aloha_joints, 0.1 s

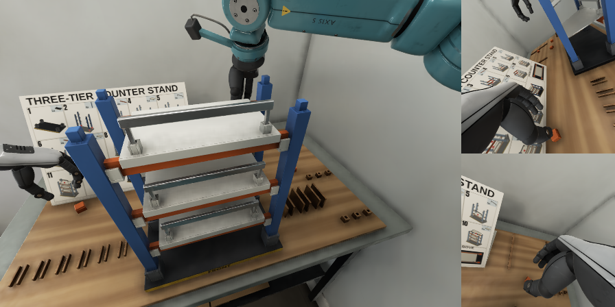R joints 135 28 -104 86 -89 88 -91, 591 -154 1086, -9 17 -98, 84 -52 -17, 38, tips 15 21 124, 21 73 125, 4 74 125. L joints 99 56 -80 83 108 -65 -36, 589 275 941, 1 -1 -100, -50 86 -1, 38, tips 15 -20 124, 22 -73 125, 4 -73 125. Torso joints 214. Base. Head -16 38. Camera 191 -24 1280, 76 -22 -61, -27 -96 0
[1.719, 0.973, -1.394, 1.448, 1.891, -1.142, -0.634, 0.39, 0.015, -0.020, 0.124, 0.022, -0.073, 0.125, 0.004, -0.073, 0.125, 2.362, 0.488, -1.822, 1.496, -1.546, 1.538, -1.589, 0.39, 0.015, 0.021, 0.124, 0.021, 0.073, 0.125, 0.004, 0.074, 0.125, 0.214, 0.000, 0.000, 0.000, -0.278, 0.662]

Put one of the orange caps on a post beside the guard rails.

[1.644, 0.900, -1.394, 1.285, 1.928, -1.137, -0.822, 0.39, 0.015, -0.021, 0.124, 0.021, -0.073, 0.125, 0.005, -0.073, 0.125, 2.329, 0.528, -1.920, 1.455, -1.538, 1.551, -1.496, 0.40, 0.015, 0.021, 0.124, 0.021, 0.073, 0.125, 0.004, 0.074, 0.125, 0.213, 0.000, 0.000, 0.000, -0.277, 0.662]
